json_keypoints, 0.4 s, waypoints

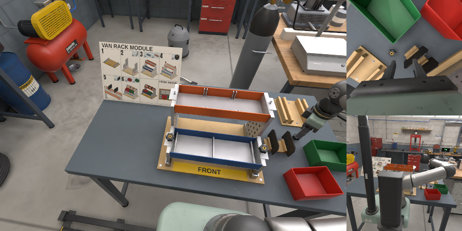R 468 -316 90, 0 1 -100, -78 62 0, 46. Base. Camera 8 161 682, 62 9 -78, 14 -99 0
{"arm": {"points": [468.2, -317.0, 209.7, 494.2, -336.7, 89.6, 442.1, -295.6, 89.9]}, "base": [0.0, 0.0, 0.000]}

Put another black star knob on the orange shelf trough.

{"arm": {"points": [499.1, -349.7, 177.7, 527.6, -366.5, 57.8, 471.0, -333.6, 57.6]}, "base": [0.0, 0.5, 0.000]}
